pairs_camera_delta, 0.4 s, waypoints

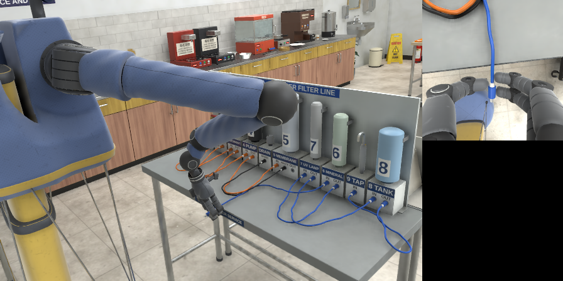R 7 293 1477, 32 83 46, 50 26 -82, 10, tips 0 -19 159, 15 11 160, -15 17 160. Camera 788, -8 -93 -36

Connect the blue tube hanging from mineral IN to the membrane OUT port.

grip=-3 thumb thumb_x=+0 thumb_y=+0 thumb_z=+0 index index_x=+0 index_y=-8 index_z=+0 middle middle_x=+0 middle_y=+1 middle_z=+0
